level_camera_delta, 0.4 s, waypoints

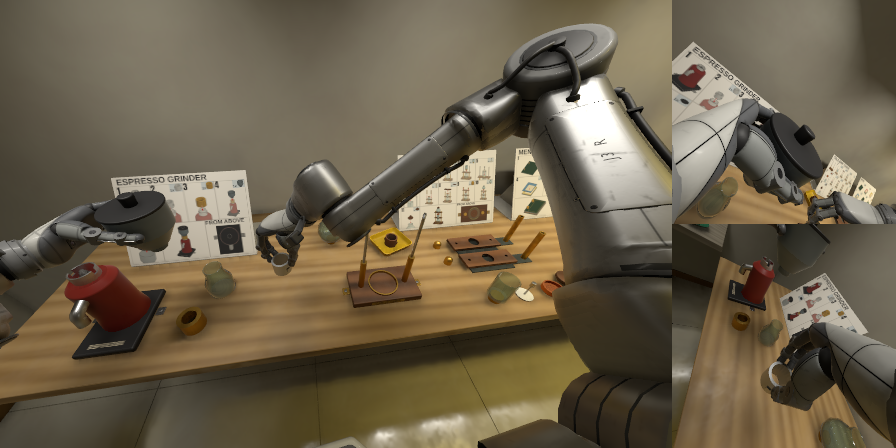R -127 396 356, 1 100 0, -91 1 42, 35, tips 15 26 134, 26 78 135, 6 76 135, -11 47 60. L -383 271 350, 92 15 36, 36 0 -93, 98, tips 9 6 133, 25 -109 135, 7 -107 135, -11 -107 132. Base. Head -13 39. Camera 609, 0 63 77, 100 0 0

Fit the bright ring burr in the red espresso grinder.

R495452517500468501485t502532489i498482495m500483494r500500500 L499500500500500500485t496456500i498520503m499518499r501505501 B500500500
